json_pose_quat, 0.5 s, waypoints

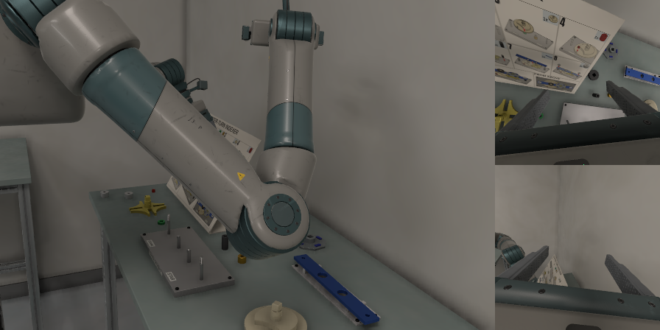R 557 -10 551, 39 92 -7, 92 -39 -3, 128. L 480 214 203, 38 -20 -90, 31 -89 33, 128. Base. Camera 26 -990 592, 41 86 -30, 91 -42 4
{"right": {"position": [0.557, -0.010, 0.551], "rotation": [0.385, -0.617, -0.394, -0.562], "gripper": 0.128}, "left": {"position": [0.480, 0.214, 0.203], "rotation": [0.137, 0.958, 0.185, 0.170], "gripper": 0.128}, "base": [0.000, 0.000, 0.000]}

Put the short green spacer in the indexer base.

{"right": {"rotation": [0.385, -0.618, -0.394, -0.561]}, "left": {"position": [0.468, 0.250, 0.178], "rotation": [0.014, 0.976, -0.066, 0.208]}}
